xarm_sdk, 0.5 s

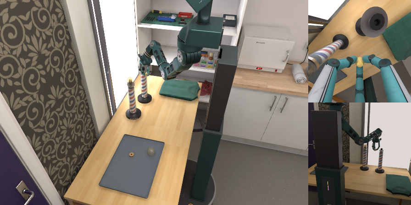R 446 -346 334, 0 1 -100, -92 -39 0, 17, tips 0 -16 152, 15 8 152, -15 9 152. Base. Camera -56 1059 1271, 23 -73 -64, -96 -29 -1
arm.set_servo_cartesian([445.6, -345.9, 334.4, -179.9, 0.8, -66.9])
arm.set_gripper_position(95)
arm.move_thumb(0.0, -15.8, 151.9)
arm.move_index(14.6, 8.4, 152.1)
arm.move_middle(-14.9, 8.6, 152.0)
base.move(0.0, 0.0, 0.0)

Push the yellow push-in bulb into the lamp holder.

arm.set_servo_cartesian([486.4, -411.1, 378.9, -180.0, -0.2, -67.4])
arm.set_gripper_position(11)
arm.move_thumb(0.0, 1.9, 142.1)
arm.move_index(-7.5, -4.0, 137.3)
arm.move_middle(8.0, -4.3, 137.2)
